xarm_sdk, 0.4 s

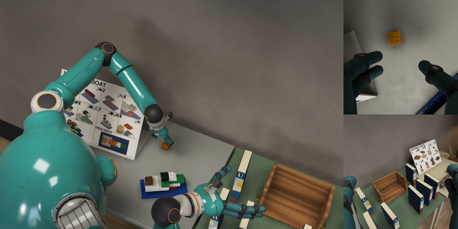R 427 -381 536, 98 7 -21, 6 -100 -4, 126, tips 0 -75 146, 12 74 147, -12 74 147. L 484 227 113, 30 23 -93, 38 -92 -10, 51, tips 0 35 145, 12 -34 147, -12 -34 146. Base. Camera -76 -911 1439, 34 65 -68, 91 -41 6
right.set_servo_cartesian([427.3, -380.7, 536.0, -168.6, -77.6, -7.6])
right.set_gripper_position(850)
right.move_thumb(0.0, -74.9, 145.6)
right.move_index(11.5, 73.6, 146.7)
right.move_middle(-11.5, 73.6, 146.7)
left.set_servo_cartesian([484.3, 227.4, 113.2, -173.7, -20.9, 20.2])
left.set_gripper_position(346)
left.move_thumb(0.0, 34.7, 145.3)
left.move_index(11.5, -33.9, 146.8)
left.move_middle(-11.5, -33.7, 146.5)
base.move(0.0, 0.0, 0.0)

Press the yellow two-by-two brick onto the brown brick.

right.set_servo_cartesian([427.5, -381.1, 535.8, -168.6, -77.6, -7.7])
left.set_servo_cartesian([517.0, 265.2, 65.1, -179.2, -27.7, 34.8])
left.set_gripper_position(351)
left.move_thumb(0.0, 35.0, 145.3)
left.move_index(11.5, -34.3, 146.9)
left.move_middle(-11.5, -34.4, 146.5)
base.move(0.1, -0.1, 0.0)
